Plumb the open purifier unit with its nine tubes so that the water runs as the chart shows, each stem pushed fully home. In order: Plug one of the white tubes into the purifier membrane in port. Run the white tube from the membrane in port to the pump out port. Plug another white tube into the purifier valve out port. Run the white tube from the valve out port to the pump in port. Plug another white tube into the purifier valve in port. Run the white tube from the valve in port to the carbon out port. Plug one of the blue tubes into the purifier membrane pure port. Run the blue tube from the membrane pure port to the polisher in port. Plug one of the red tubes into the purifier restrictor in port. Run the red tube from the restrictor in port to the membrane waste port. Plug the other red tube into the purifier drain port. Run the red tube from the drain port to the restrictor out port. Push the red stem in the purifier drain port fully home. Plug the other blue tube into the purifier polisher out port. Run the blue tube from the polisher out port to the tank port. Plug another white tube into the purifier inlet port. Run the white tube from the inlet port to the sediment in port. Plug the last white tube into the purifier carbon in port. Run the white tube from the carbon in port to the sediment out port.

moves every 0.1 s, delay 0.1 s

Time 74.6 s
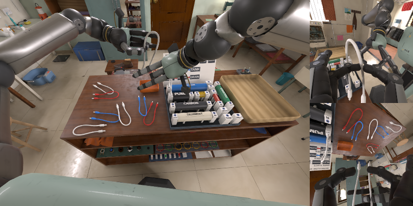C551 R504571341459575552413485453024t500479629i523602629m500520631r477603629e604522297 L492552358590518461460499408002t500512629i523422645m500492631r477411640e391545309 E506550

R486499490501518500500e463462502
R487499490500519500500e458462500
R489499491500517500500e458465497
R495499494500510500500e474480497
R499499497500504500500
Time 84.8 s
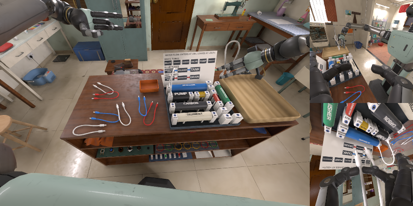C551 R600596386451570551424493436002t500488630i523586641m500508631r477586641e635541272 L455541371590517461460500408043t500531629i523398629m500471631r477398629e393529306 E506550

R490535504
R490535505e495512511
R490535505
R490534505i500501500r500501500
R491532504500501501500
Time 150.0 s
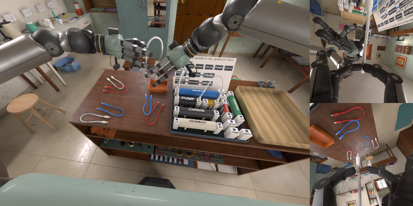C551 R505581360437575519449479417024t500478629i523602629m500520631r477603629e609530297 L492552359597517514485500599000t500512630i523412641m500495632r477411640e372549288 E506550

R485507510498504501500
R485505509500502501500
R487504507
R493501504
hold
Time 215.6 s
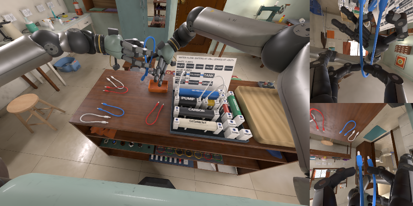C551 R493580365425558467544506411024t500478629i523596634m500520630r477601630e578531311 L492552359597517515485501599002t500512630i523423645m500493631r477422645e372552288 E506550

hold
hold
R502499498
R502499497
hold
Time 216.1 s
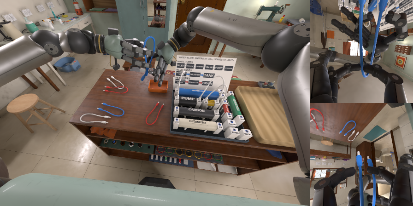C551 R493580365425558467544506411024t500478629i523596634m500520630r477601630e578531310 L492552359597517515485501599002t500512630i523423645m500493631r477422645e372552288 E506550

hold
hold
R500499499t500504500i500506495m500497500
Rt500505500m500495500
R500500498t500505500
Rt500504500i500503497m500495500
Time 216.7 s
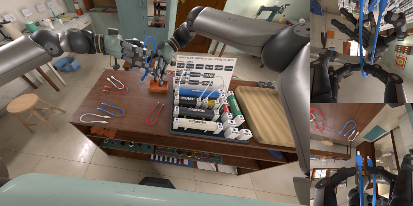C551 R492580365425558467544506411016t500482629i523602630m500516630r477601630e578531311 L492552359597517515485501599002t500512630i523423645m500493631r477422645e372552288 E506550

R501499498t500503500m500495500
Rt500503500m500495500
Rt500503499m500495500
Rt500504499m500495500
Rt500504499m500495500
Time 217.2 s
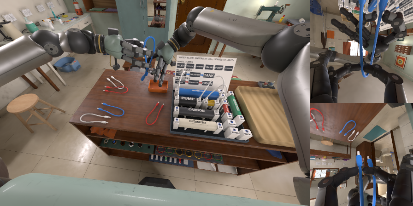C551 R493580365425558467544506411005t500486629i523599632m500509630r477601630e578531311 L492552359597517515485501599002t500512630i523423645m500493631r477422645e372552288 E506550

Rt500504500m500495500
Rt500504500m500495500
Rt500502500m500497500
Rt500504497i500502498m500493496r500500499
Rt500508494i500499501m500487491r500497502
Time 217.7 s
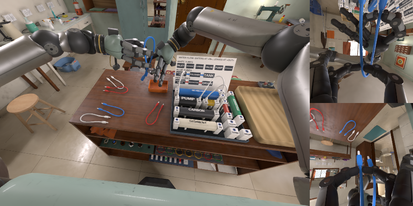C551 R493580365425558467544506411004t500487630i523599632m500508632r477601631e578531311 L492552359597517515485501599002t500512630i523423645m500493631r477422645e372552288 E506550

R502499498501500499500t500511492i500496503m500483488r500494505 L500499498i500499500
R506500500502500494500t500511493i500494505r500494505 L495498498t500498497i500493497m500505496r500494497
R510500501503501489500t500508496i500493505m500488493r500495504 L488497497t500509500i500483491m500490499r500486492
R511500501504501487500t500505497i500493505m500492496r500496503 L481495495t500517499i500478486m500479500r500481489
R512501501504501486500 L477494494t500519500i500482487m500477501r500483489
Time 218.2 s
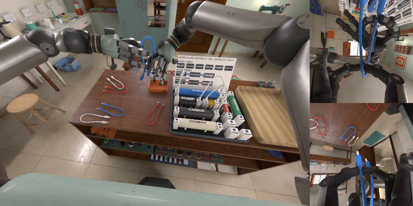C551 R496581366434568470544504410002t500488629i523591638m500507631r477591638e574524309 L487551358597517515485501599015t500518629i523408638m500486630r477410639e369551284 E506550

R513501501504501486500t500505497i500495503r500498502 L474494495t500514500m500484501r500488491
R513500502504500487500 L472494496t500507500i500495496m500493500
R508500501502500492500i500497502 L470492496t500502500m500499500r500496496
R503500499501500497500i500496502r500498501 L468490496i500499499r500498498
Rr500497502 L467488497
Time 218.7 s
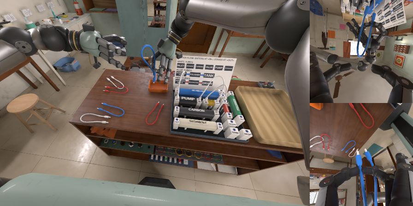C551 R501582367447581474544500410002t500487629i523586642m500507631r477588640e568517307 L470548356597517515485501599043t500531629i523397629m500471631r477400631e364551275 E506550

Ri500498501r500496502 L466486497r500497497
Ri500498501 L465484498
Ri500497501 L466484498i500498498
Ri500498501r500497501 L480490498
R501499498i500498501r500496502 L494496499
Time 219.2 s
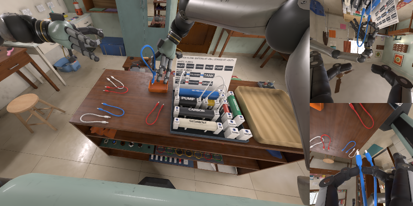C551 R501582367447581474544500410002t500487629i523581644m500507631r477584643e568517307 L453541355597517515485501599042t500531629i523402633m500471631r477400631e362550268 E506550

Ri500497501r500496502 Li500498498
Ri500498501r500496502
Ri500498501
Ri500499500 Li500497498
Rr500498500 L502499497
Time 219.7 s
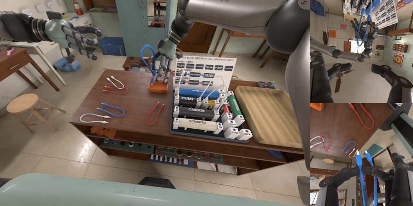C551 R501582367447581474544500410002t500487629i523578645m500507631r477579645e568517307 L453541356597517515485501599042t500531629i523402634m500471631r477400631e361549268 E506550

R500499498 Li500496497
L502499498i500496496
R501499498
Li500497497
hold
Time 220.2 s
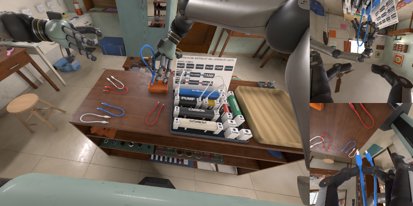C551 R500582367447581474544500410002t500487629i523578645m500507631r477577645e568517307 L453541355597517515485501599042t500531629i523401633m500471631r477400631e361550268 E506550

B501497500
B504487500
B507474500
Li500496496 B510461499
B513451499
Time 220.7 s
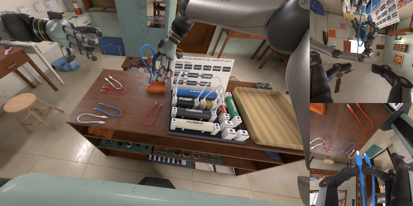C551 R502582367447581474544500410002t500487629i523578645m500507631r477577645e571517307 L454541356598517515485501599042t500531629i523400632m500471631r477400631e364549268 E506550

L506498498 B516444499
R502499498 B516443499
B515444499
B514449500
B512457500
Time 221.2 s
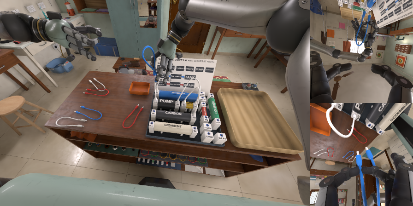C551 R500582367447580474544501410002t500487629i523578645m500507631r477577645e565517307 L453541355597517515485501599042t500531629i523400632m500471631r477400631e358550267 E506550

B509467500
B505480499
hold
hold
hold
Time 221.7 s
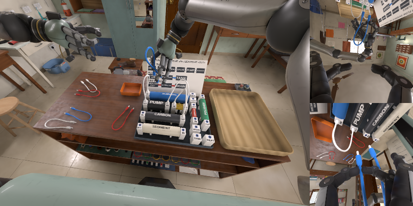C551 R500582367447580474544501410002t500487629i523578645m500507631r477577645e567517307 L453541355597517515485501599042t500531629i523400632m500471631r477400631e360550267 E506550

hold
hold
hold
hold
hold
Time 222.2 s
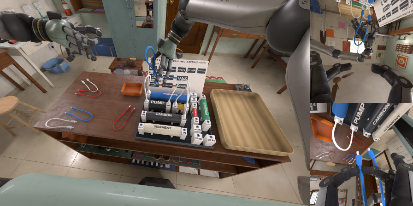C551 R500582367447581474544500410002t500487629i523578645m500507631r477577645e568517307 L453541355597517515485501599042t500531629i523400632m500471631r477400631e361550267 E506550

hold
R500499498 L500499498
hold
R504499499500501500500
R510498498499508501500
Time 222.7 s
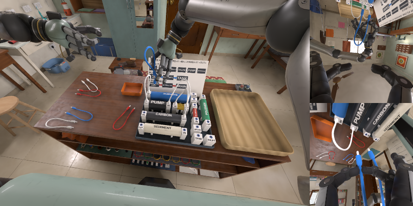C551 R501582367446581475542500409002t500487629i523578645m500507631r477577645e568517307 L453541355597517515485501599042t500531629i523400632m500471631r477400631e362550267 E506550

R517497498499515501500
R521497498499518502500
R521497498499519502500
R520497498498518501500
R518497498498518501500
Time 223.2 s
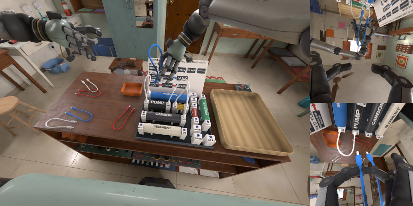C551 R511581368439579492509498400002t500487629i523578645m500507631r477577645e591522304 L453541355597517515485501599042t500531629i523400632m500471631r477400631e361550268 E506550

R518498499498518502500
R519497499498519502500
R520497498499518501500
R520497498499518501500
R519497498498518502500
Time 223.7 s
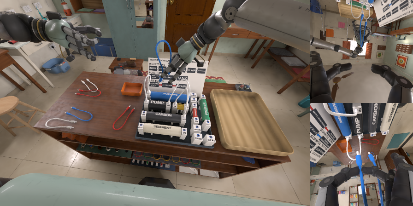C551 R520580368437577510477495403002t500487629i523578645m500507631r477577645e608528297 L453541355597517515485501599042t500531629i523400632m500471631r477400631e361550267 E506550

R518497499498518502500
R519497499498518501500
R519497499498518501500
R519497499499518502500
R519497498499519502500
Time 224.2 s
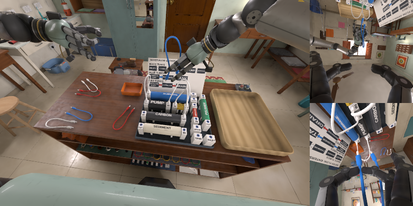C551 R531578369442576531443490419002t500487629i523578645m500507631r477577645e619532289 L453541355597517515485501599042t500531629i523400632m500471631r477400631e361550268 E506550

R518497498498518501500
R518497499498518501500t500506497m500491495e509498490
R518497500499518501500t500505497m500492496
R518497499499518501500
R518497499498519501500
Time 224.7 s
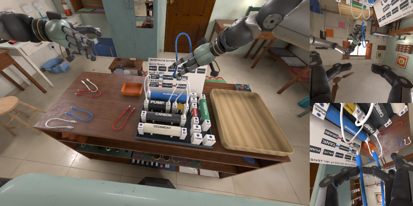C551 R541577369454576546419486443002t500487629i523578645m500507631r477577645e625532283 L453541355597517515485501599042t500531629i523400632m500471631r477400631e361550268 E506550

R519497499498519501500t500506497m500491495
R519497499499518501500
R518497499499518501500t500505497m500492496
R518497499498519501500
R518497500498519502500t500506497
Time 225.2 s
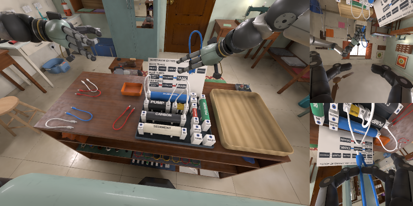C551 R551576370471577557405482476002t500487629i523578645m500507631r477577645e627531281 L453541355597517515485501599042t500531629i523400632m500471631r477400631e361550268 E506550

R518497500499518501500
R518497500499518501500t500505497e496492501
R518497499498519501500e495490502
R518497499498519501500e494491504
R517498501499517501500t500506496m500491495e492489504
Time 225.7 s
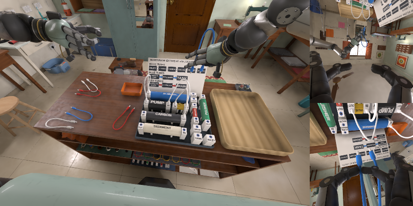C551 R560575370488578561403479508002t500487629i523578645m500507631r477577645e625527281 L453541355597517515485501599042t500531629i523400632m500471631r477400631e361550268 E506550

R516502501499516501500t500505497m500492496e492487502
R513509503499513501500e493489502
R510517505499509500500e494494504
R507526507e497504506
R505532509501502500500e499513508
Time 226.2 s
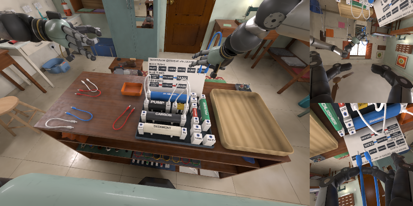C551 R567585374500579561406479528002t500487629i523578645m500507631r477577645e623523282 L453541355597517515485501599042t500531629i523400632m500471631r477400631e361550268 E506550

R504536509e500517509
R503536509e501522509
R503535509501499500500t500506497
R503536509t500506496m500490495
R503535509t500507496m500490494
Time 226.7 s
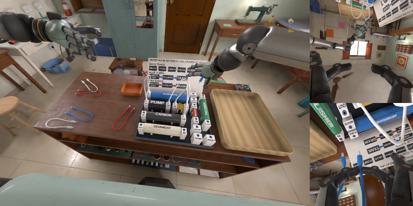C551 R568603379500579562406478528002t500487629i523578645m500507631r477577645e623534287 L453541355597517515485501599042t500531629i523400632m500471631r477400631e361550268 E506550

R503536510501500500500m500489493
R503535510t500508495m500488493
R502533509t500509495m500487492
R502520504t500510494m500485491
R501506500m500485490
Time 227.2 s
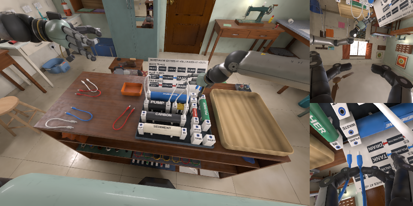C551 R569621385501578562406479528001t500488629i523578645m500507630r477577645e621544290 L453541355597517515485501599042t500531629i523400632m500471631r477400631e361550267 E506550

hold
Rt500507496i500499500m500489494
Rt500505497i500499501m500492496r500500501
hold
hold
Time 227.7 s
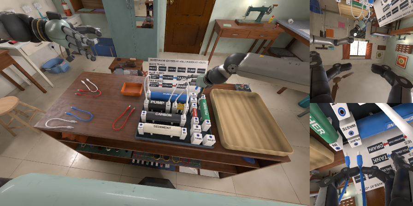C551 R569621385501578562406478528002t500487630i523577645m500507631r477578645e621544290 L453541355597517515485501599042t500531629i523400632m500471631r477400631e361550268 E506550

hold
hold
Rm500491495
Rt500506496i500501499
hold
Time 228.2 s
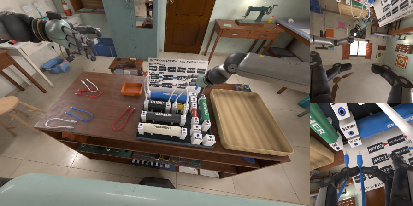C551 R569621385500578562406478528002t500487629i523577645m500507631r477577646e621544290 L453541355597517515485501599042t500531629i523400632m500471631r477400631e361550268 E506550

hold
Rt500507496r500500499
Rm500490494
hold
Rr500501500
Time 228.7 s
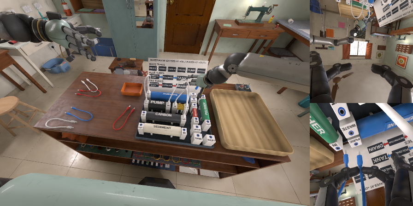C551 R569621385501578562406478528002t500487629i523578645m500507631r477577645e621544290 L453541355597517515485501599042t500531629i523400632m500471631r477400631e361550268 E506550

Rm500489494
R501503501500499498500e496498503
R501510504499496496500t500508495m500489493e492500508
R501513507498495495500m500488493
R501514506498495496500
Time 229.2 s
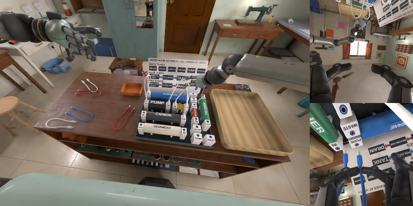C551 R570625387502579561404484523002t500487629i523578645m500507631r477578645e619544292 L453541355597517515485501599042t500531629i523400632m500471631r477400631e361550268 E506550

R501513505499496497500
R501512504499497498500
R501508502
R501503500500499499500
hold
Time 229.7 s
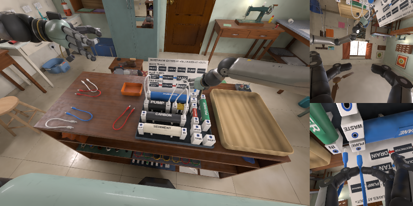C551 R570630389502580560403488519002t500487629i523578645m500507631r477578645e617546294 L453541355597517515485501599042t500531629i523400632m500471631r477400631e361550267 E506550

hold
hold
hold
hold
R501499500
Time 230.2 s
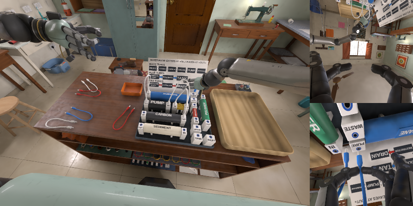C551 R570630389502580560403488519002t500487629i523578645m500507631r477578645e617546294 L453541355597517515485501599042t500531629i523400632m500471631r477400631e361550267 E506550

hold
hold
hold
hold
R500502499498502502500
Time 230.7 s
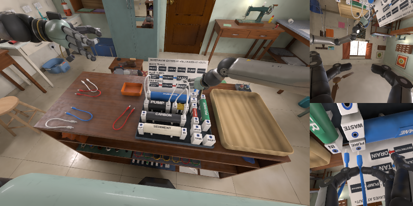C551 R570630389502580560403488519002t500487629i523578645m500507631r477578645e617546294 L453541355597517515485501599042t500531629i523400632m500471631r477400631e361550267 E506550

R500505499496504503500
R501505499
R501504500
R502503501
R501503502
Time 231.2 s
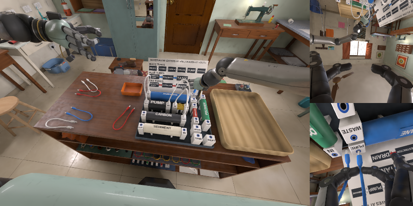C551 R570633390502582557404486523002t500487629i523578645m500507631r477578645e615548296 L453541355597517515485501599042t500531629i523400632m500471631r477400631e361550267 E506550

R500503501501500499500
R499503499501500497500
R498504497502500495500t500507496i500499500m500490494
R498505496503500494500t500505497m500492496r500499500
R499507495502500496500t500506496m500491495
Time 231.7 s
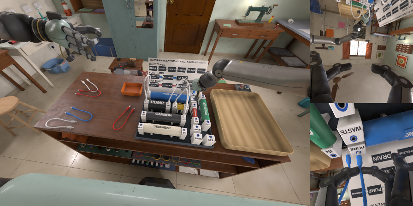C551 R569634390507580559403492523002t500488629i523577645m500507630r477577645e613548298 L453541355597517515485501599042t500531629i523400632m500471631r477400631e361550268 E506550

R500509496t500507496m500489494
Rt500508496i500501500m500488494r500501500
Rt500509496m500487493
R501504498t500510495m500486492
Rm500485491
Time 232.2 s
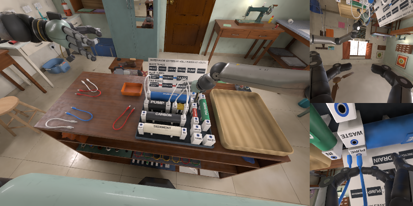C551 R569636390508580560403493523001t500488629i523578645m500507630r477578645e613549298 L453541355597517515485501599042t500531629i523400632m500471631r477400631e361550268 E506550

hold
hold
R501505498
R502507497
R502510496t500510495
R501512495e498503502
